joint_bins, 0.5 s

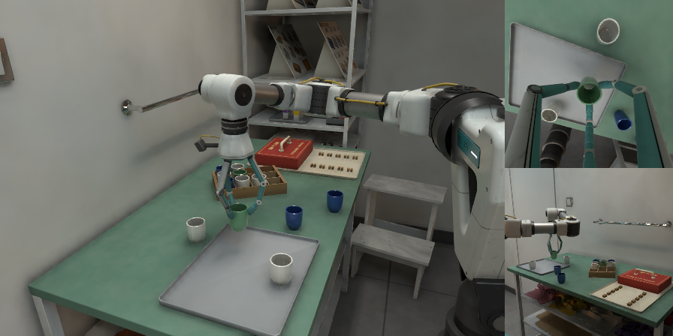R joints 92 43 -75 99 -92 102 -14, 530 -134 117, 0 1 -100, -34 -94 -1, 41, tips 0 -26 198, 23 14 199, -24 15 199. Torso joints 268. Base. Camera 295 627 548, 23 -90 -37, -97 -24 -3

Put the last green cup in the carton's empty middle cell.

126 172 135 114 127 130 70 39 128 128 128 128 128 128 128 128 128 128 128 128 128
